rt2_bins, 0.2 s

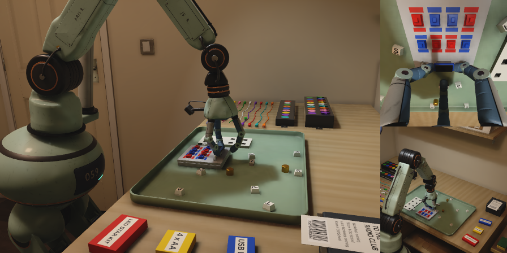R 449 72 45, 9 0 -100, 49 87 4, 38, tips 0 -28 147, 24 16 147, -21 12 145. Base. Camera 644 -767 352, -32 91 -27, 95 32 -4

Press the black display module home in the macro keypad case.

0 128 128 128 128 128 131 215 128 129 127 127 127 128 128 128 128 128 128 128
